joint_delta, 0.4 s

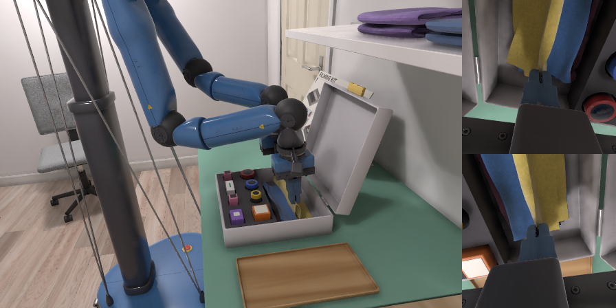R joints 25 4 101 2 -102 -114, 439 -376 79, 7 0 -100, 100 0 7, 2. L joints -53 37 52 -3 -87 -38, 439 -232 78, 7 0 -100, -100 1 -7, 2. Torso joints 727. Base. Camera 226 -1000 517, 8 90 -43, 99 -12 -6

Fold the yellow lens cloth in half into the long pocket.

R512471501500528487498 L486481502500517516498 B500500500
